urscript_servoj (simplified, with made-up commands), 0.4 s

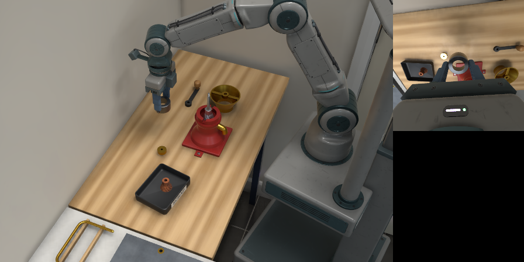R joints -27 25 3 91 -2 64 19, 517 260 159, 1 0 -100, 21 -98 0, 50. Torso joints 418. Camera -198 1104 1194, 39 -56 -73, -82 -57 0
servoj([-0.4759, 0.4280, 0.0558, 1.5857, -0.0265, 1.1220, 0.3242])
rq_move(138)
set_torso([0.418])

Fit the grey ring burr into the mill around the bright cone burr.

servoj([-0.4659, 0.2226, 0.0592, 1.6554, -0.0157, 1.2650, 0.3233])
rq_move(162)
